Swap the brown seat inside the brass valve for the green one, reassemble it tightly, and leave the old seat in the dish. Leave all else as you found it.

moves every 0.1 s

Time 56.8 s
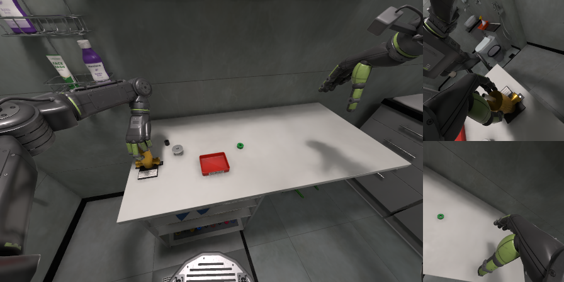C543 R590547342500600500498500600096t515488623i521606624m504606625r487607622l472604602e625546269 L435600339500600500500500600045t515485625i524424626m507425625r490460566l479461560e407543300

Lt500503500i500506500m500505500
Lt500497499i499503499m500501499
L499500500500499500500t501488498i498506498m499504498r500499498l500500498
L499500500500493500500t502478496i498510498m499508497r500500497l501500497
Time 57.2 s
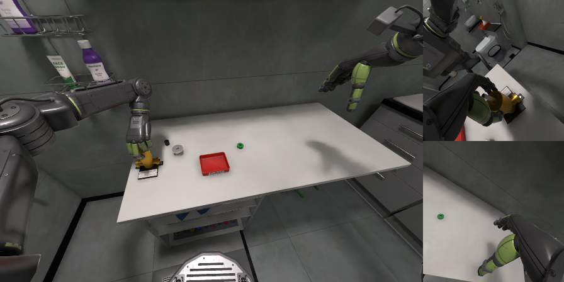C543 R590547342500600500498500600096t515488623i521606624m504606625r487607622l472604602e625546270 L434600340500600500499500600042t515484624i524426626m507427625r490460566l479461559e407544300

L500499500500485500500t502478496i499511498m499509497r500500497
L499499500501473500500t502478495i499514497m500511497r500500497l501499497e490499494
L499499500501462500500r500500497
L499499500501455500500r500500497l500500498
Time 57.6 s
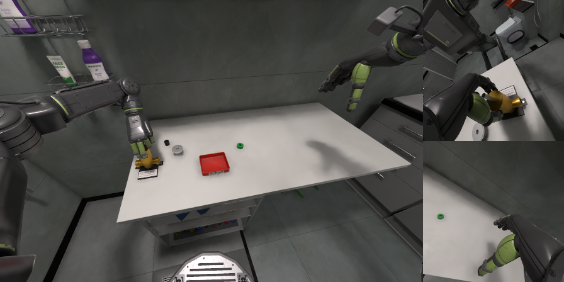C543 R590547342500600500498500600096t515488623i521606624m504606625r487607622l472604602e625546270 L435600340499600500453500588040t514483624i524427626m507428625r490460561l479460555e402544297

L499499500501451499500r500500497l500500498e469502477
L498499500501450499500
L498499500501450500500r500499497l500499498e467497468
L497499499501449500500
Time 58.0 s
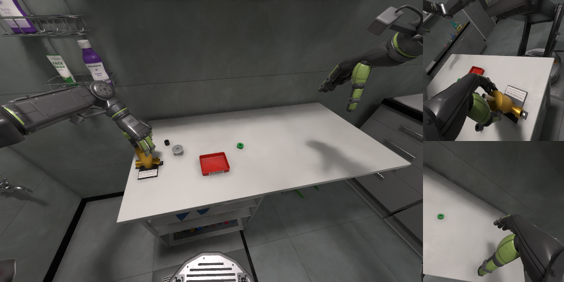C543 R590547342500600500498500600096t515488623i521606624m504606625r487607622l472604602e625546270 L435600340500600500409500541040t514483624i524427625m507428625r490460559l479460553e388544286

L497499499501448500500
L497499499501449500500r500499499l500499498e474495462
L497499499501450500500
L497499498501455500500
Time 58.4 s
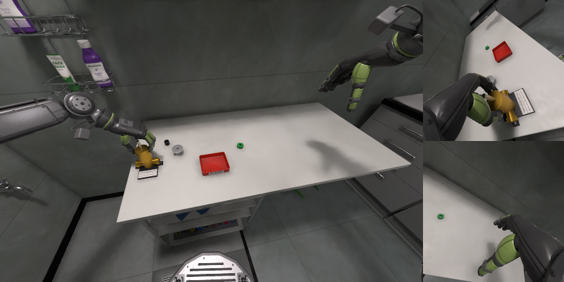C543 R590547342500600500498500600096t515488623i521606624m504606625r487607622l472604602e625546270 L434600341500600499409500458040t514482624i524427625m507428625r490458557l478459551e377542270

L498498498501460500500t503478496r499499499
L498497498501465500500
L499496498501471501500
L499495498501480501500
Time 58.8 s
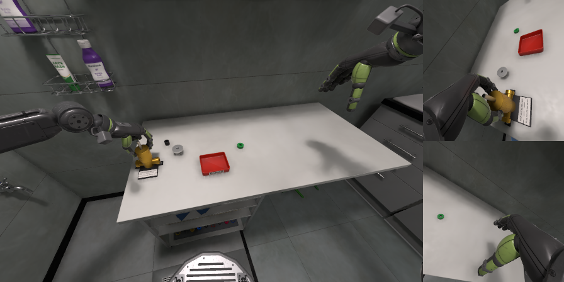C543 R590547342500600500498500600096t515488623i521606624m504606625r487607622l472604602e625546270 L434599340501600500440500420040t515483624i524427625m507428625r490458556l478458551e374540262

L499495498500490501500
L499496499500496501500
hold
hold
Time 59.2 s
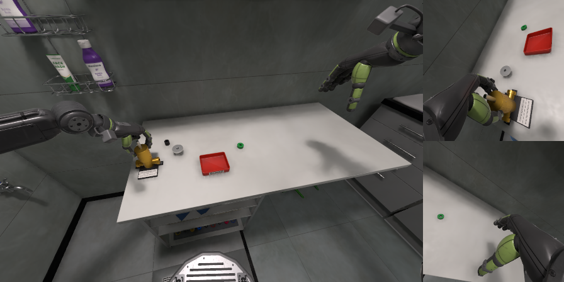C543 R590547342500600500498500600096t515488623i521606624m504606625r487607622l472604602e625546270 L433599340500600500445500417040t515483624i524427625m507428625r490458556l478458551e374539262

hold
hold
L500493498
L500487498500499500500
L500484499500495500500
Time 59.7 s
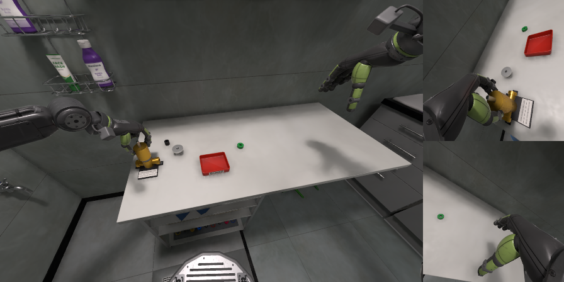C543 R590547342500600500498500600096t515488623i521606624m504606625r487607622l472604602e625546270 L433595340500600500446500416040t515483624i524427625m507428625r490458556l478458551e374538261

L499481499500490500500
L499472499500482500500
L500465499500475500500
L501462498500473500500
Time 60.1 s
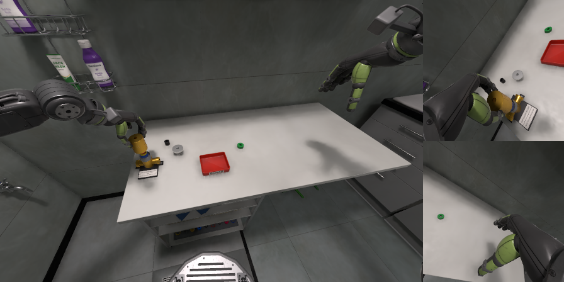C543 R590547342500600500498500600096t515488623i521606624m504606625r487607622l472604602e625546270 L433583340500600500473500404040t515483625i524427625m507429625r490458556l478458551e374534260

L500463499500474500500
L500475499500484500500
L500488499
L499493499
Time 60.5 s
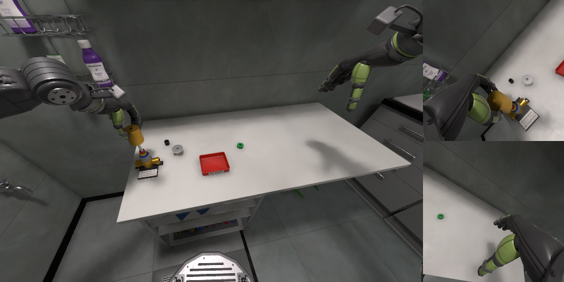C543 R590547342500600500498500600096t515488623i521606624m504606625r487607622l472604602e625546270 L433575340500600500492500400040t515483625i524427625m507429625r490458556l478458551e377529261

L499491500
L499491504500499500500
L499492509
L496498519500499500500e508493511
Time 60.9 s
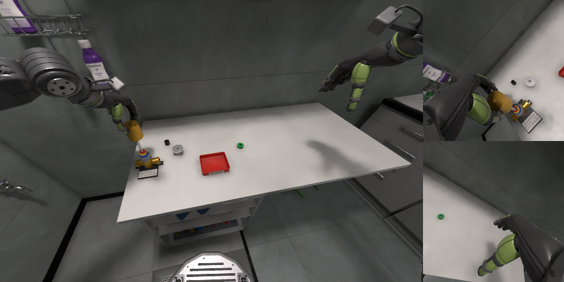C543 R590547342500600500498500600096t515488623i521606624m504606625r487607622l472604602e625546270 L433572343500600500493500400040t515483625i524427625m507429625r490458556l478458551e378527263

L494505529500499500500e510494516
L493517533500498500500e511500521
L493528533501498500500e510506522
L493535531501498500500e511509523
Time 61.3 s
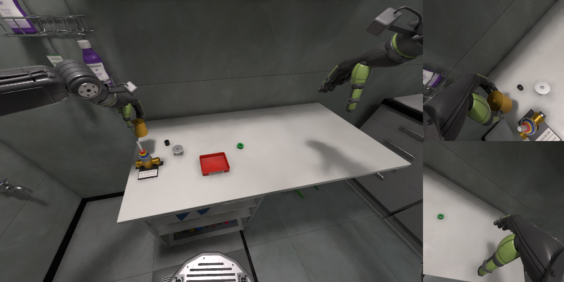C543 R590548342500600500498500600096t515488623i521606624m504606625r487607622l472604602e625546270 L430582358500600499496499400040t515483625i524427625m507429625r490458556l478458551e382527271

L494538529501498500500
L494539528501498500500
L494538528501498500500
L495536527501498500500
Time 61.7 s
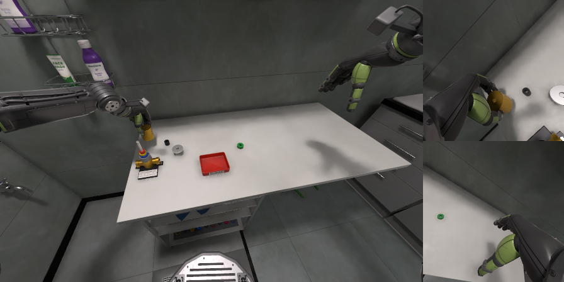C543 R590547342500600500498500600096t515488623i521606624m504606625r487607622l472604602e625546269 L427599371500600499499499400040t515483625i524427625m507429625r490458556l478458551e388533281

L496533523501498500500e511522520
L497526515e507520514
L498518507
L499509502
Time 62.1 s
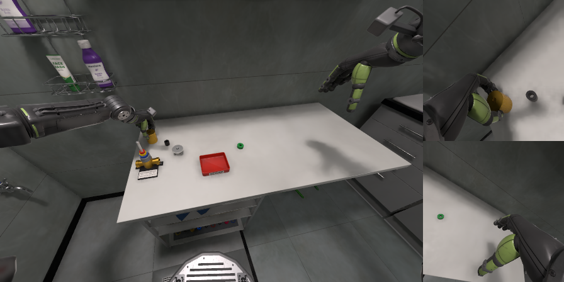C543 R590548342500600500498500600096t515488623i521606624m504606625r487607622l472604602e625546269 L426610377500600500501500400040t515483625i524427625m507429625r490458556l478458551e391541287

L500504500
L500500499
hold
hold
hold
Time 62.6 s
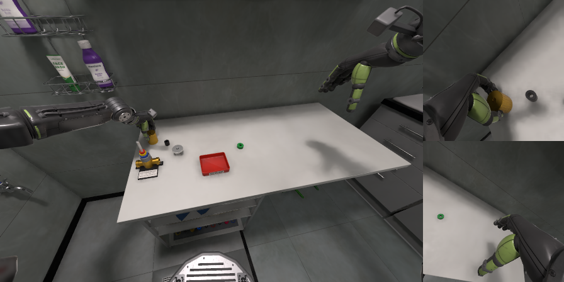C543 R590548342500600500498500600096t515488623i521606624m504606625r487607622l472604602e625546269 L426611377500600500501500400040t515483625i524427625m507429625r490458556l478458551e391542288

L499500499500502500500t501488498i499507499m500505498
L499499499500504500500t500501500i500501500m500501500
L500499499500503500500t500502500i500498500m500498500
L500498499500502500500t500504500i500496500m500496500
